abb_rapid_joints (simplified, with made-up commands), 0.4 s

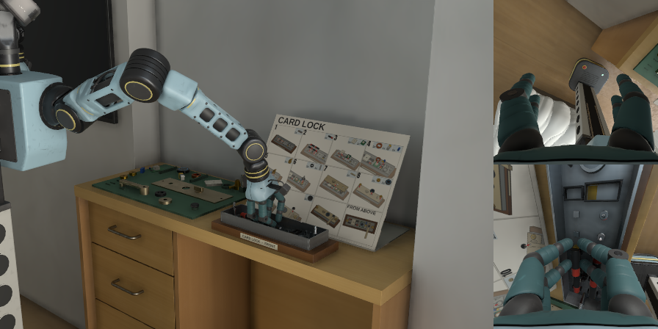R joints 23 119 -68 94 -45 33 -33, 313 -647 47, 34 -6 -94, -93 13 -35, 5, tips 19 -11 130, 19 10 130, -19 13 131, -19 -14 131. L joints 128 86 -95 134 -64 111 -14, 299 300 257, 0 0 -100, 39 -92 0, 112, tips 19 66 131, 19 -66 131, -19 -66 131, -19 66 131. Torso joints 652. Base. Camera -967 -1399 613, 81 52 -27, 54 -84 0
T_ROB_R: MoveAbsJ [22.7,119.1,-68.0,93.6,-44.6,32.7,-32.8], v10, fine, tool0;
T_ROB_R: g_MoveTo 5.4;
T_ROB_R: Set_thumb [18.6,-11.5,130.2];
T_ROB_R: Set_index [18.6,10.1,130.1];
T_ROB_R: Set_middle [-18.6,13.0,130.9];
T_ROB_R: Set_ring [-18.6,-13.8,130.7];
T_ROB_L: MoveAbsJ [128.1,86.1,-94.9,134.0,-64.0,111.3,-14.4], v10, fine, tool0;
T_ROB_L: g_MoveTo 111.7;
T_ROB_L: Set_thumb [18.6,66.1,131.0];
T_ROB_L: Set_index [18.6,-66.1,131.0];
T_ROB_L: Set_middle [-18.6,-66.1,131.0];
T_ROB_L: Set_ring [-18.6,66.1,131.0];
Set_torso [651.5];
Set_base [0.0,0.0,0.0];

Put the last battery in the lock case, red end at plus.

T_ROB_R: MoveAbsJ [18.9,120.5,-66.2,96.2,-47.5,28.8,-28.2], v40, fine, tool0;
T_ROB_R: g_MoveTo 4.9;
T_ROB_R: Set_thumb [18.6,-11.1,130.1];
T_ROB_R: Set_middle [-18.6,10.9,130.2];
T_ROB_R: Set_ring [-18.6,-12.3,129.8];
Set_base [0.0,0.1,0.0];
